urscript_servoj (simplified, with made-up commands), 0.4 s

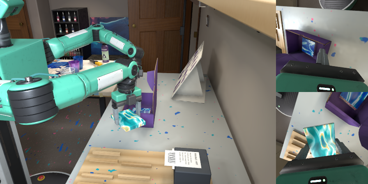R joints 101 28 -99 96 -81 86 -64, 595 -89 119, 1 -1 -100, 76 65 0, 89. L joints 106 60 -113 104 119 -61 35, 570 258 87, 1 -47 -88, -2 88 -47, 0. Torso joints 576. Base. Camera 749 -879 598, -12 90 -41, 99 13 -2
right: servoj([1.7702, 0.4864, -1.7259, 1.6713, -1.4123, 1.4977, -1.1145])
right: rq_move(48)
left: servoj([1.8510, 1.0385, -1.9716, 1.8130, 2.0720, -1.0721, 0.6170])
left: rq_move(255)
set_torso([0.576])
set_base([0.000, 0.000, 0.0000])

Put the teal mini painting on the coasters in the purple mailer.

right: servoj([1.7499, 0.3087, -1.6799, 1.5680, -1.4072, 1.5174, -1.3569])
right: rq_move(74)
left: servoj([1.8445, 1.0351, -1.9766, 1.8113, 2.0663, -1.0663, 0.6173])
left: rq_move(254)
